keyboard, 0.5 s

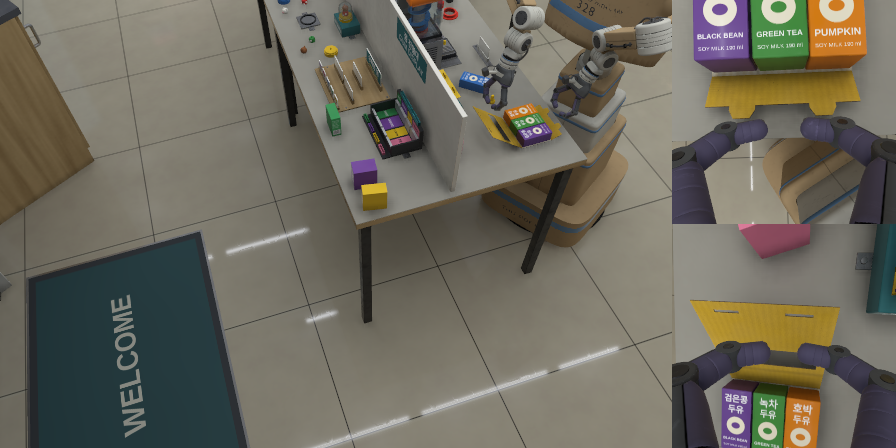R 438 1453 1508, -27 93 -25, -32 16 93, 20, tips 0 -19 130, 0 18 131. L 689 1538 1557, -47 87 -14, -30 0 95, 25, tips 0 21 130, 0 -20 131. Base. Camera 2342, -4 81 58, 100 5 0

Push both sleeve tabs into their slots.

R> a32 r6 s27 k2 q1 l5 x1 L> d1 x1
